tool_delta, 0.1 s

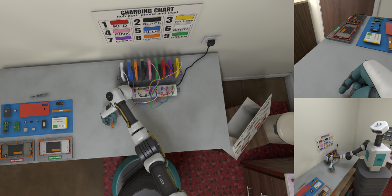R -211 1240 69, 9 81 -58, -99 0 -16, 6, tips 15 32 124, 15 62 126, 7 44 75, -10 40 66, -22 39 59. Base. Camera 2091, -1 99 17, 100 1 0

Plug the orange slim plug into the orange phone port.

R497500500499499501501t500500500i500500500m500500500r500500500l501500500 B500500500
